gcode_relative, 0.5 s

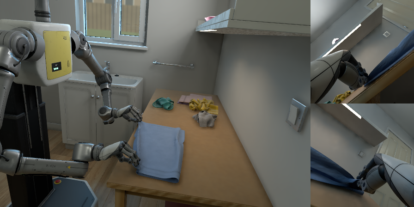R 578 -235 847, 87 0 -50, 49 -8 87, 0, tips 16 36 133, 25 51 135, 4 51 135, -11 52 132. L 498 204 834, 89 0 -47, -46 9 -88, 0, tips 16 -37 133, 24 -50 134, 8 -50 135, -11 -52 132. Base. Camera 715 -967 1363, -10 94 -33, 99 14 8

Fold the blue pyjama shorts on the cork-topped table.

T1 G91 G1 X-0.7 Y0.4 Z2.3 A0.0 B0.0 C0.0 S26.7
T1 M100 (thumb) -3.6 -34.1 13.0
T1 M100 (index) 4.5 37.4 8.5
T1 M100 (middle) 1.0 29.3 5.3
T1 M100 (ring) 0.0 17.4 -0.1
T2 G91 G1 X-1.3 Y0.4 Z4.4 A0.0 B0.0 C0.0 S27.5
T2 M100 (thumb) -4.1 36.4 13.5
T2 M100 (index) 4.9 -37.4 7.8
T2 M100 (middle) 1.0 -28.6 5.3
T2 M100 (ring) -0.4 -17.3 0.0
